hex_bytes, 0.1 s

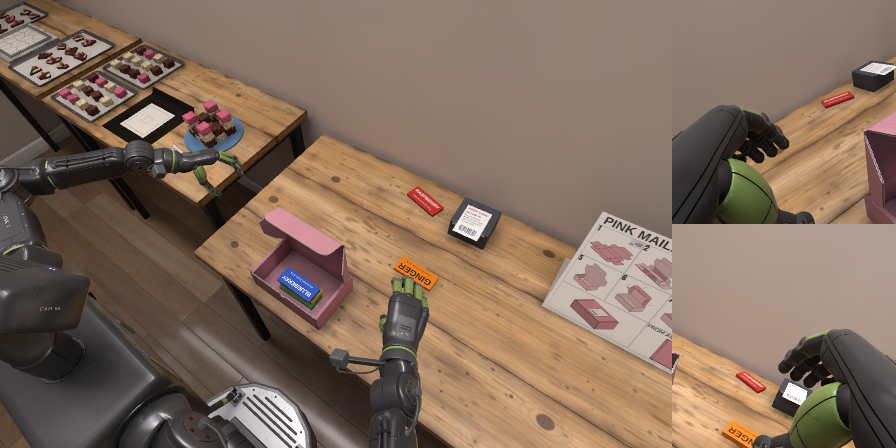R 57 746 354, -7 76 64, 39 -57 72, 64, tips 16 7 125, 21 86 125, 4 86 125, -13 86 122, -27 89 109. L -351 758 726, 46 88 -11, -74 31 -60, 64, tips 15 -7 124, 21 -86 125, 4 -87 125, -13 -87 122, -28 -89 109. Base. Camera 1842, -6 80 60, 100 8 0

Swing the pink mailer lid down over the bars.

8008008008008008005598008008008008008008008008008008008008008008008167DB8267C17FA82754A800800800800800800800800800800800800800800800800800800
